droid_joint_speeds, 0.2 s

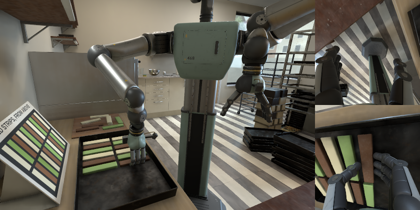R joints 77 40 -114 102 -71 -12 114, 397 -257 28, -17 -13 -98, 77 60 -21, 30, tips 0 -25 145, 23 23 146, 0 23 147, -23 23 146. L joints 126 38 -124 140 -63 10 -84, 360 175 276, 0 0 -100, 0 -100 0, 126, tips 0 76 145, 23 -74 147, 0 -74 147, -23 -74 147. Torso joints 837. Base. Camera 1014 14 472, -93 -25 -27, -27 96 2

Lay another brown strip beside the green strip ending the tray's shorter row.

[0.10, 0.15, 0.08, 0.24, -0.15, 0.03, 0.31, 0.67, 0.000, -0.032, 0.000, 0.000, 0.027, 0.000, 0.000, 0.033, 0.000, 0.000, 0.032, 0.000, 0.00, 0.00, 0.00, 0.00, 0.00, 0.00, 0.01, 0.00, 0.000, 0.000, 0.000, 0.000, 0.000, 0.000, 0.000, 0.000, 0.000, 0.000, 0.000, 0.000, 0.000, 0.000, 0.000, 0.00]
